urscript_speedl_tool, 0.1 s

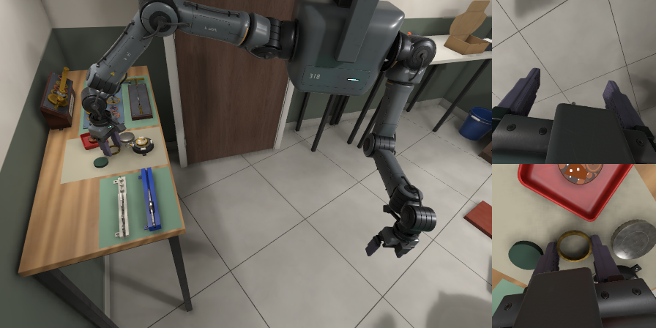R -450 701 738, 1 100 0, 27 0 96, 49. L 543 797 409, 0 100 0, -100 0 1, 94. Camera 1566, 6 71 70, 100 -9 0

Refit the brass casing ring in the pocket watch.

speedl(in_tool([-0.007, 0.002, -0.109, 0.00, 0.00, 0.00]), a=5) # right
rq_move(150) # right
speedl(in_tool([0.000, 0.000, 0.000, 0.00, 0.00, 0.00]), a=5) # left
rq_move(0) # left
